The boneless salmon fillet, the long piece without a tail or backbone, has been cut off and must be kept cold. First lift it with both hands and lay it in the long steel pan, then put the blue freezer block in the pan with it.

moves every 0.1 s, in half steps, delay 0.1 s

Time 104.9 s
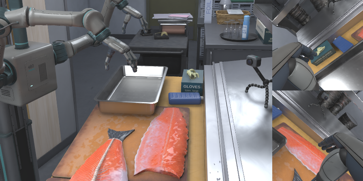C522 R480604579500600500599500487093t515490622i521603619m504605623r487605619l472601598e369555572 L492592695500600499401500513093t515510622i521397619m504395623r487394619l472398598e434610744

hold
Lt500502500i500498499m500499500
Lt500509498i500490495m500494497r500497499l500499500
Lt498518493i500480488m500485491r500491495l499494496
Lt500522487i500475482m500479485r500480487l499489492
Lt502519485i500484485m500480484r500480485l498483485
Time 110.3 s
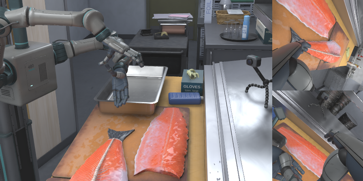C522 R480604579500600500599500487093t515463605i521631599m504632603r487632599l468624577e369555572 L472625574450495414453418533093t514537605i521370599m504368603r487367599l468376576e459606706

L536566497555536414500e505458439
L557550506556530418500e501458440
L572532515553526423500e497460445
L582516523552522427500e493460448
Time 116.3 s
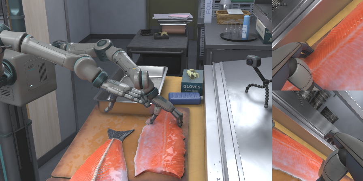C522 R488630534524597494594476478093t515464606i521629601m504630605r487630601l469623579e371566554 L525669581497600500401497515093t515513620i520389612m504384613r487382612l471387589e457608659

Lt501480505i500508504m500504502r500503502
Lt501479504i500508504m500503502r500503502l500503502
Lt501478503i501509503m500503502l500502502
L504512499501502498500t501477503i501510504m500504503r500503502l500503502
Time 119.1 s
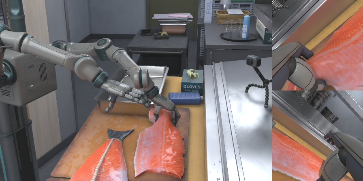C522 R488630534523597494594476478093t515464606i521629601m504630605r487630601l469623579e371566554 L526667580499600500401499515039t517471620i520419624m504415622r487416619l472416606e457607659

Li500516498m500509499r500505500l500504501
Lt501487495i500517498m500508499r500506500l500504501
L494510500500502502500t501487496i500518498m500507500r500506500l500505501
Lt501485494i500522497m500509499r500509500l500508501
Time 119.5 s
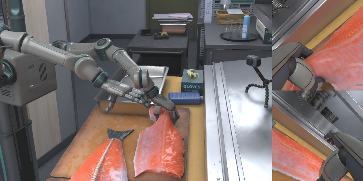C522 R488630534523597494594476478093t515464606i521629601m504630605r487630601l469623579e371566554 L526667580500600499401500516028t517466618i520421623m505424622r487421619l473419607e457607659

L496508499t501485495i500522497m500509499r500509500l500508501
Lt501486495i500522497m500509499r500509500l500508501
Lt501489496i500521496m500507499r500507500l500507501
Lt500489496i500521496m500507499r500506500l500506500
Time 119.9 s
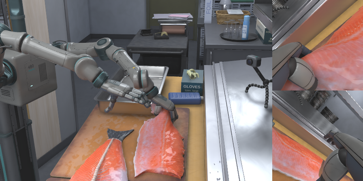C522 R488630534523597494594476478093t515464606i521629601m504630605r487630601l469623579e371566554 L526667580500600499401500516013t518458616i520428623m504432621r487431619l472428608e457607660

Lt500488496i500521496r500505500l500506500
Li500521496m500506499r500504500
Lt501486494i500522495m500506498r500504500l500504500
Lt501485494i500523495m500507499r500504500l500504500
hold
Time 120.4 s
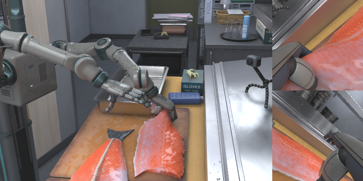C522 R488630534523597494594476478093t515464606i521629601m504630605r487630601l469623579e371566554 L525667580500600499401500516011t518458617i521430623m504435621r487436620l472434608e457607659

Lm500507498r500503500l500503500
Lt501483493i499523495m500507498r500503499l501503500
L496504499t501483492i499523494r500503499l501504500
L498496500500502500500t501482492i499524494m501507498r500503499
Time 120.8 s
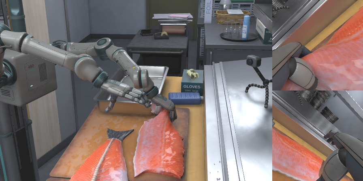C522 R488630534523597494594476478093t515464606i521629601m504630605r487630601l469623579e371566554 L525667580500600499401500516009t518459618i522431624m504437622r487438620l472436608e457607660

L500482500500502498500t501481491i499524494m501507498r500503500l500504500
L500466500499502494500
L500452502498504492500t501479490m500507497r500503500e502480518
L501438504498504490500i498522494l501502500e504478517
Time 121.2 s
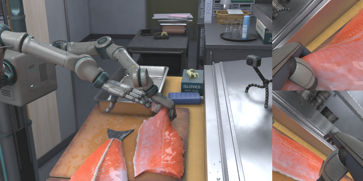C522 R488631534523597494594476478093t515464606i521629601m504630605r487630601l469623579e371566554 L526663581503600499402503517008t518460619i522435623m504439622r487441620l472439608e457603662

L500432506497506488500t501477489m500507497r500502500l501502500
L495428512497508486500
L487434522496508484500
L477448533494508485500r501502500l500502500
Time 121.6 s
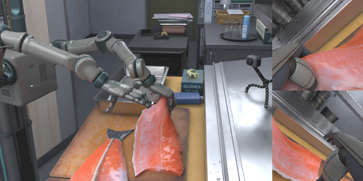C522 R488631534523597494594476478093t515464606i521629601m504630605r487630601l469623579e371566554 L526650582513599498403513521008t517461620i522437623m504440621r487443620l473441608e457595669

L468464537493510487500m500507498
L468476535493510489500t502475488i498520494e501480564
L470484528496508493500e500490551
L476488520497506497500t503474487i498520493m501507497r500502499l500502500
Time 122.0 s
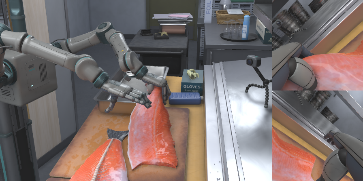C522 R488630534523597494594476478093t515464606i521629601m504630605r487630601l469623579e371566554 L520644589523597493407524527008t516462620i521438623m503441622r488443620l472442608e457590682

L485490514498504499500i499521493
L492492508m501507497
hold
hold
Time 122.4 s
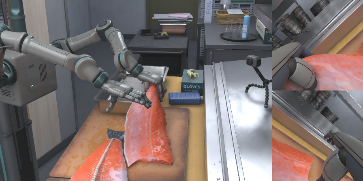C522 R488630534523597494594476478093t515464606i521629601m504630605r487630601l469623579e371566554 L518643592525596493408526528008t516462620i522437623m504441622r488444619l472443608e457589686

hold
hold
L496494501
L494494501
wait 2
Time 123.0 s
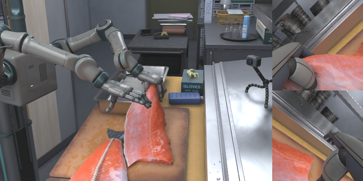C522 R488630534523597494594476478093t515464606i521629601m504630605r487630601l469623579e371566554 L517643592525597493408526528008t516462620i522437623m504441622r488444619l472443608e457589685

hold
R508510506500498500500t500503502i500497503m500497503r500497503l501498503
R518520514500496500500i500497502m500498501
R525530518500494502500i500497502m500497502
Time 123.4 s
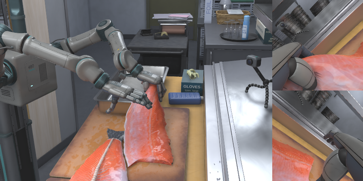C522 R490633535523597495595476479093t515466607i521627603m504628607r487628603l469621581e374568554 L517643592525597493408526528008t516462620i522437623m504441622r488444619l472443608e457589686

R530534519500494502500
R533542525500494502500
R538544528500492502500
R541548531500490502500
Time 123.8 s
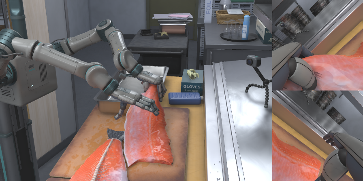C522 R498642540521598496596478484093t515467608i521626603m504627607r487627604l469621581e382574554 L517643592525597493408526528008t516462620i522437623m504441622r488444619l472443608e457589685

R542552529500492502500
R539554525501494504500
R533558523502494508500
R522562515501496514500
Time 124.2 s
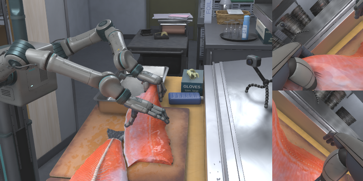C522 R507654546517599499598483489093t515467608i521626603m504627607r487627604l469621581e392586555 L517643592525597493408526528008t516462620i522437623m504441622r488444619l472443608e457589686

R514562507500498518500
R509556502500498518500
R502550501501500514500
R496542501500502510500
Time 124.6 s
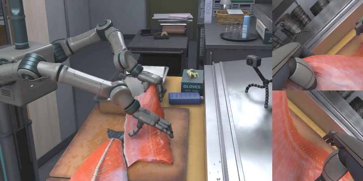C522 R509667547504600500599497490093t515467608i521626603m504627607r487627604l469621581e400598558 L517643592525597493408526528008t516461620i522437623m504441622r488444619l472443608e457589686

R492532502500500508500
R490522500501500506500
R492514500501500504500
R492510500499500504500
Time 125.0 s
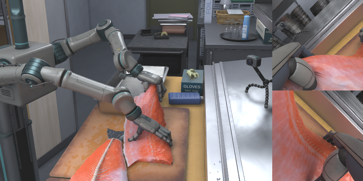C522 R508673547499600501600501490093t515467608i521626603m504627607r487628603l469621581e401601558 L517643592525597493408526528008t516462620i522437623m504441622r488444619l472443608e457589686

Ri500499501
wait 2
Rt500505505i500495505m500495505r500495504l501496505
R498500500
Ri500494505m500494505r500495504l501496505
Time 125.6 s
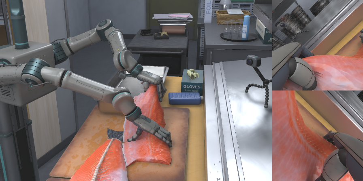C522 R507673547498600500600502490093t515468609i521625605m504628608r488627605l470619584e401601558 L517643592525597493408526528008t516461620i522437623m504441622r488444619l472443608e457589686

R496502501t500503502i500494504m500492505r500495504l501497503
R496500501t500503503m500492505r500496504
Rt500506504i500498501m500495503r500495504l501498502
Rt501511506i500494503m500495502r500494504l501496503
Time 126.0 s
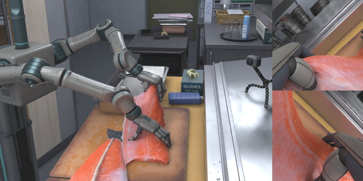C522 R507672547498600500600502490093t514471612i521620609m504625611r488621610l471615588e401601558 L517643592525597493408526528008t516461620i522437623m504441622r488444619l472443608e457589686

Rt501519509i500490505m500493502
Rt501522510i500488505m500492503
Rl500499501
Rt501516507r500497502
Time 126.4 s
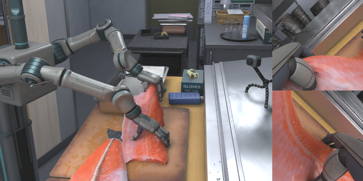C522 R507671547498600500599502490093t515479617i521613612m504619613r488618612l472611591e401601559 L517643592525596492408526528008t516462620i522437623m504441622r488444619l472443608e457589686

R500510500t501513505i500496502l500499501
R502508500t502523507i499492503m500495502
R502506500t502526507i499491504m500494502l500499501
R502504500t501527506i500490504m500493503r500497502l500499501
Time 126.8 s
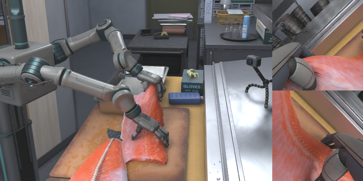C522 R507671547497600500599503490093t515482619i521610613m504617614r488616613l472610592e401601559 L517643592525596492408526528007t516461620i522437623m504441622r488444619l472443608e457589686

R502504500t501526505i500491503
R502502500t501525504i500491503m500496502r500497502l500498502
R502502500t501525503i500490503m500495502r499496502l500497502
R502502500t501525503r499495502l500497502
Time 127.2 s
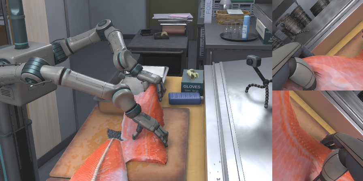C522 R507670547496600500599504490093t515489621i521607615m504612616r488615614l472609593e401600559 L517643592525597492408526528007t516461620i522437623m504441622r488444619l472443608e457589686

Rt501525502i500489504m500495502r500495503l500497502
Rr500495503
Rt501524502i500489504m500496502r500495503l500498502
Rt501524501i500489503m500495502r500494503l500498502
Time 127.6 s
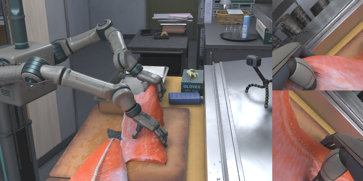C522 R507670547496600500599504490093t515493621i521604617m504609618r488613616l472605596e401600559 L517643592525596492408526528007t516461620i522437623m504441622r488444619l472443608e457589686

R502504500t501525502i500489503m500495502l500498502
R500502500i500488503m500494502r500494503l500498502
R500502500t501525501
Ri500488503m500495502r500494502l500498501
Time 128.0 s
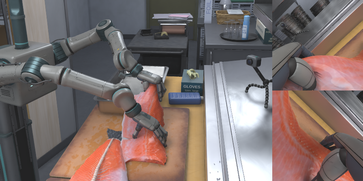C522 R507669547497600500599503490093t515496622i521602618m504607619r488611617l472603598e401600559 L517643592525597492408526528007t516461620i522437623m504441622r488444619l472443608e457589686

Rt501525501m500495502r500494502
Rt501530501i500484505m500490504r500491503l500496502
Ri500484505r500492503l500496502
Rt501530500i500483504m500490503r500493502
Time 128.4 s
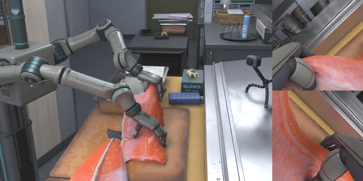C522 R507669547497600500599503490089t515498623i520600620m504605621r488608618l472600599e401599559 L517643592525597492408526528007t516461620i522437623m504441622r488444619l472443608e457589686

Rt501531498i500481503m500488502r500495502l500496502
Rt501531498
Rm500489501
Rt501530497i500484502r500495502l500498501
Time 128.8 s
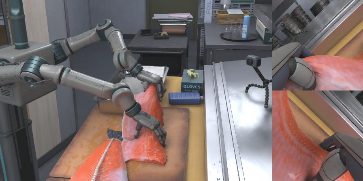C522 R507669547498600500600502490081t515502623i520596621m504601623r488606619l472596601e400599558 L517643592525597492408526528007t516461620i522437623m504441622r488444619l472443608e457589686

Rt501532495i500481502m500486500l500495502
Rt501532495i500480502m500485500l500494503
Rt502531495i500479502m500485500l501493503
R498506500t502529494i500479501m500486499l501493503
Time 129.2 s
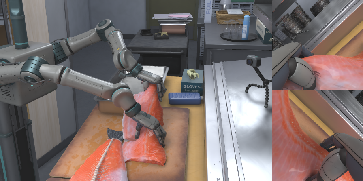C522 R507669547498600500600501490068t515511622i520591622m504595623r488603621l471593603e400599558 L517643592525597492408526528007t516461620i522437623m504441622r488444619l472443608e457589686

Rm500486500l501493503
Ri500481500m500487499l500498501
Rt501524495i500481500l500498501
Rt501523495m500488499
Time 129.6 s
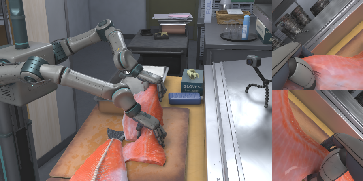C522 R508669547499600500600501491055t516518621i520585623m505590622r488601621l472591604e400599558 L517643592525597492408526528007t516461620i522437623m504441622r488444619l472443608e457589686

Rt501523495i500482500m500488500l500498501 Lt503474487
hold
Ri500482499
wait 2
Rt502521495m500489499
Ri500483499m500488499
R494504501501500504500
R494504501502500501500t501520495
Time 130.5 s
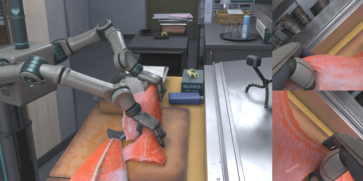C522 R507669547499600500600500490047t516522620i520582623m505587622r488601621l473591604e400599558 L517643592525597492408526528007t516461620i522437623m504440622r488444619l472443608e457589686

R495504503502500500500e496502491
hold
Ri501483499
hold
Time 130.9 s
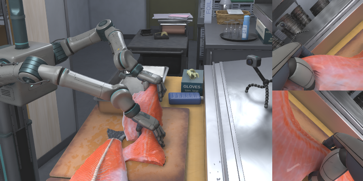C522 R507669547501600500600499491044t516524620i520581623m505586623r488601621l473591604e399599557 L517643592525597492408526528007t516461620i522437623m504440622r488444619l472443608e457589686

hold
Rt502519495m500490499
hold
R497502503
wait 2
R497500503
hold
Ri500484498m499490499
hold
Rt501518495
Rt501519495i499484498m500490499
R496500501
Rm500490499
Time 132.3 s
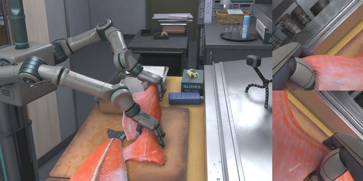C522 R507669547501600500600499491038t516528619i520578623m504583623r488601621l473591604e399599557 L517643592525597492408526528007t516461620i522437623m504440622r488444619l472443608e457589686

Ri500484498
R496498501
R494492501500500502500m500490499
R494484501500498500500
R497474503t502518494i500484498
R497462503500498498500m500492498
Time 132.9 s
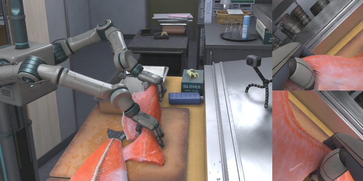C522 R507668547501600500600499492035t516528619i520576623m504580623r488601621l473590604e398597556 L517643592525597492408526528007t515461620i522437623m504440622r488444619l472443608e457589686

R495456503499496496500m500492498l500498501
R493456504499496496500t502517495i500485498
R492450502499496496500m500492499
R492450502499496496500i500485497l500498501
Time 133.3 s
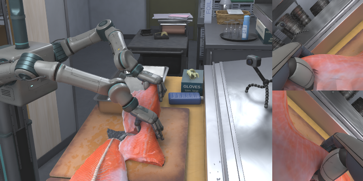C522 R506660547504600500600496495032t514530619i521574623m504579623r488601621l473588605e395592554 L517643592525597492408526528007t515461620i522437623m504440622r488444619l472443608e457589686

R492456502500496498500t503518494m500491498
R492468502500496500500t503519493i499483496m500491498
R496474501500496498500i499484497m500492499l500498501
R499480502t502518492
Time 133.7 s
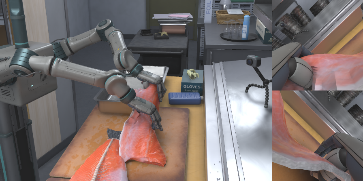C522 R505652547507600500600493499020t516535619i520569622m504570621r488601621l473586605e392589553 L517643592525597492408526528007t515461620i522438623m504440622r488444619l472443608e457589686

R497486503t502519492i500485497m500494499
Rt503520491i500484496m500494499l500498500
Rt503520491i500484496m500494499
Rt503521491i500483496m500494499l499500500
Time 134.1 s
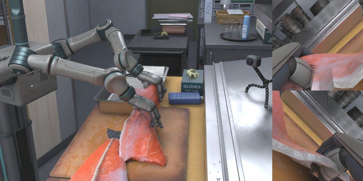C522 R505650547507600500600493499016t516535619i520566622m504567621r488601621l473584606e392588553 L517643592525597492408526529007t515461620i522438623m504440622r488444619l472443608e457589686

Rt503521490m500494498l499504499e500510492
Rt503522490i500483496m500494498l500505499e497522480
Rm500493498l500503499e497526478
R496496501t503523489i499483495l500502499e497526480
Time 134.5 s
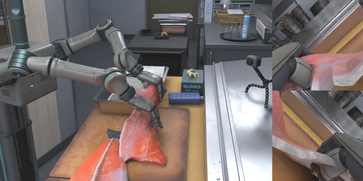C522 R505650547507600500600493499014t516536620i521565623m504565622r488601621l472588605e391592550 L517643592525597492408526529007t515461620i522438623m504440622r488444619l472443608e457589686

Ri499483495m500493498e497528480
Ri499482495l500503499e498528482
Rl500505499e498530484
Rt503523489e500534485
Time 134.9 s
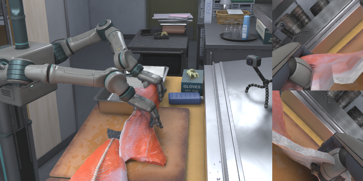C522 R505650547507600500600493499013t516536620i521564623m504564622r488601621l472590604e390599545 L517643592525597492408526528007t515461620i522438623m504440622r488444619l472443608e457589686

R497492503e501528489 L496492501
R497482505500498500500l500499500 L495488505499498504500
R494470508 L494480510500496508500
R491456513t503524489m500493498l500499500 L492472516502494510500
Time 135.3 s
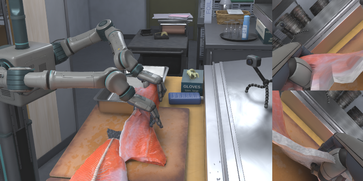C522 R505649547507600500600493500013t516536620i521564623m504564622r488601621l472592603e390601544 L517642592523597493407524527006t515461620i522438623m504440622r488444619l472443608e457588686

R488446517500500498500l500503499 L489466523503492512500
R485436522501504496500l499510495 L487458532501490512500
R481430532501506496500t503524488i500482495e481466497 L484452543503490512500
R477430547499510496500m501493498l500501499 L480448561502490510500m501508497e490484542
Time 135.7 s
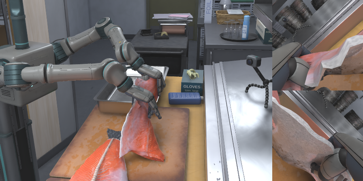C522 R503638551509600500600491498011t516537620i521563623m504563622r488601621l472598600e386595543 L515636598515599496404516522006t515460620i522438623m504440622r488444620l472443608e455584690

R476438562499512496500l500503498 L480452575502490508500e488490559
R479454580499510496500t503525487i498482494 L481464589
R484474593499506496500m500493498l500504498 L483480595502496501500r500502500
R491488595500504498500i498483494 L487490598
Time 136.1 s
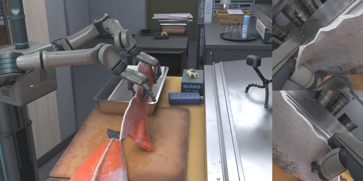C522 R498628566513599499599487490006t516539620i521560622m504560622r488601621l472602598e384585546 L511628615511599498402511516006t515461620i522438623m504440623r488444620l472443607e451583705

R491494597500504498500e512472532 L487494598502498500500
R491506595t503512494i500488496 L487494598502500500500t504474486l500501500e476536584
R491506595500502498500t500484507i501508502m500506503r500504498 L488494602502500500500e472546585
R493504597500502498500t500488507i501504501m500501503r500500498l500497502 L490494601502498500500e467550581
